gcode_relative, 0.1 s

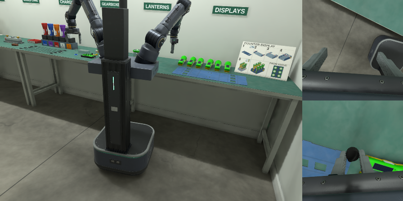R 504 -287 926, 0 -1 -100, 97 25 0, 27. L 296 600 963, 0 0 -100, 17 -99 0, 108. Base. Camera -1320 -473 1266, 89 18 -43, 22 -97 5

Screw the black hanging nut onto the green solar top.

T1 G91 G1 X-0.9 Y22.1 Z2.9 A0.2 B0.1 C6.1 S17.1
